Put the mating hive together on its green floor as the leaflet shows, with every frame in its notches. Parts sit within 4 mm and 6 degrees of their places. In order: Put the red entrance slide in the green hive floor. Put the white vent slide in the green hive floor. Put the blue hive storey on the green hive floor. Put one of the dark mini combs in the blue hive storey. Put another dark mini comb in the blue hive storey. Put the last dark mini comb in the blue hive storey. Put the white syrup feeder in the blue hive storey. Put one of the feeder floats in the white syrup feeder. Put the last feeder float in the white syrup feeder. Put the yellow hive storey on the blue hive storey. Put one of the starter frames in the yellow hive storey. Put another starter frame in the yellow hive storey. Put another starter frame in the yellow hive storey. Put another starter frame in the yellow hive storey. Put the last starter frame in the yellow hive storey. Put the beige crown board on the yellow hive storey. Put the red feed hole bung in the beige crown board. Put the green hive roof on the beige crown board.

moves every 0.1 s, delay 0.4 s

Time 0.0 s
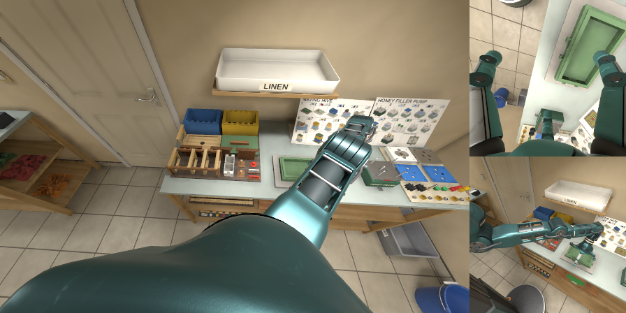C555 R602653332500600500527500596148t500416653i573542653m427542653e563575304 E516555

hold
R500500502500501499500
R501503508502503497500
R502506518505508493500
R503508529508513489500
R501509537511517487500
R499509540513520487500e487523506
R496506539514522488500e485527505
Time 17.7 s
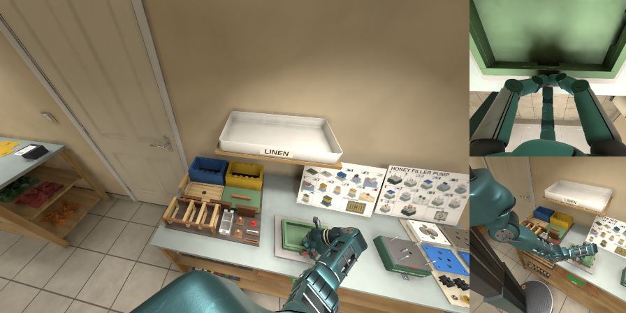C542 R589706312496600495578500437002t500492652i507504652m489507653e553636266 E555542

Rt500497500i503502500m499501499
Rt500496500i504502500m498501499
Rt500488501i510506501m494504499
Rt500486502i511507501
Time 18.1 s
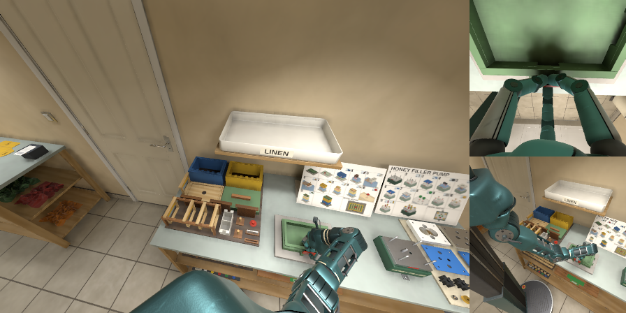C542 R589706312496600495578500437004t500492651i507504652m487508654e552636266 E555542

Rt500485503i512507502m497502500
R500501502500500500500t500487504i511506503m501500500
Rt500489503i510506503
Rt500499501i501500501m504498498
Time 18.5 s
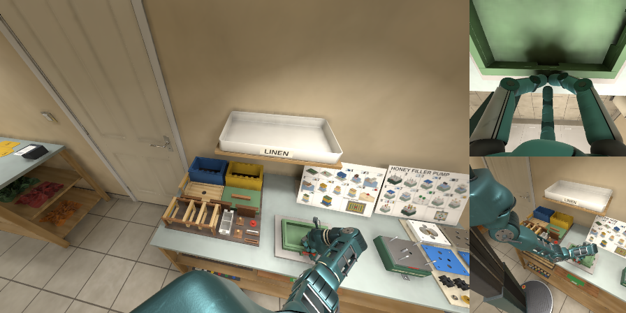C542 R589706312496600495578500437012t500488650i510506650m483510653e552636266 E555542

Rt500505498i494497498m507496496
Rt500508498i492495497m508496496
hold
R499496500i496498499
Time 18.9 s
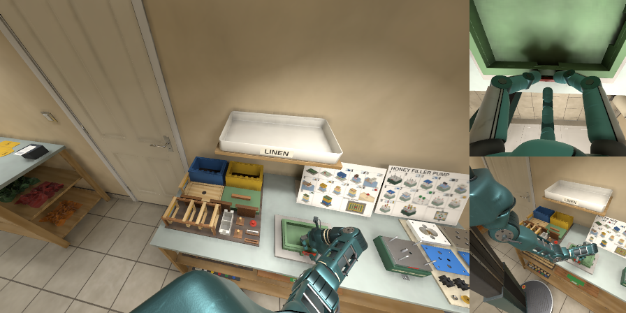C542 R589705313496600495578500437025t500478652i517510651m482510653e553636266 E555542

R498485500i498499500
R492478503t500495503i507504504m493504504
R482479507
R479486508
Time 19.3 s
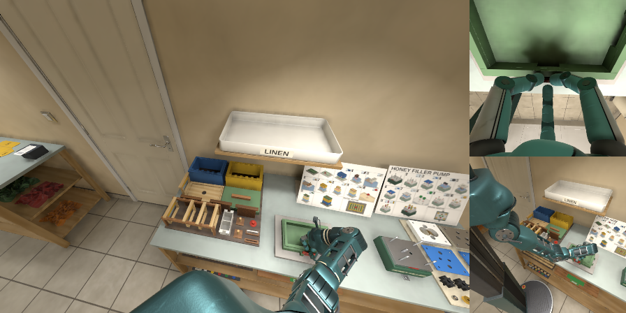C542 R589705312496600495578500437009t500485650i510506649m490506649e552636266 E555542

R487494505500500500500
R497499502
hold
R500500500
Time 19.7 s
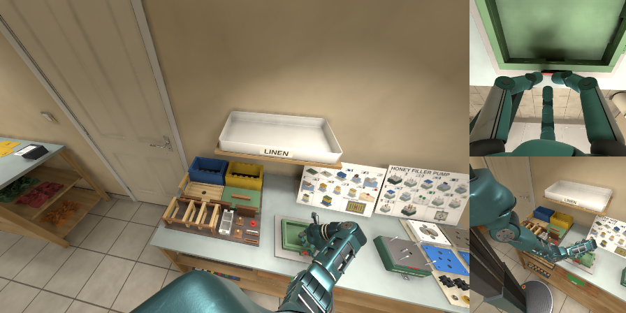C542 R585698314496600495578500437017t500482652i514508651m486508652e549639265 E555542

R492500503
R482500507
R471500511501500499500
R461500515
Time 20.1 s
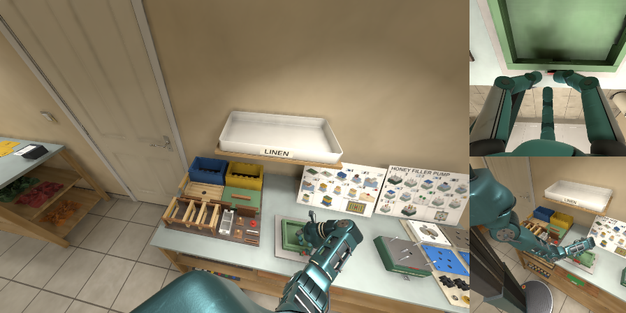C542 R582697315497600495578500437022t500480653i517510652m483510653e547640265 E555542

R455500518501501499500
R454500519
R453500519501501500500
R453500519502500500500
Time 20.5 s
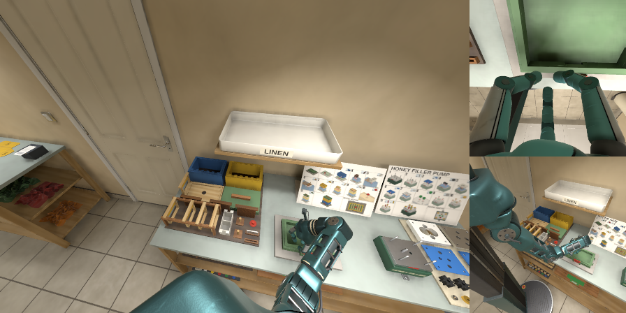C542 R573697318497600496578500437022t500480653i517510652m483510653e542642264 E555542

R453500519502500499500
R453501519
R455501517501501500500
R459501516502501500500
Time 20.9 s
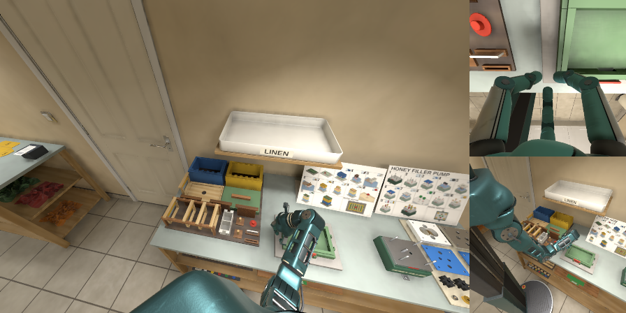C542 R553697327498600497577499436022t500480653i517510652m483510653e531646263 E555542

R466507514
R474516511501500500500
R485521506
R494520502
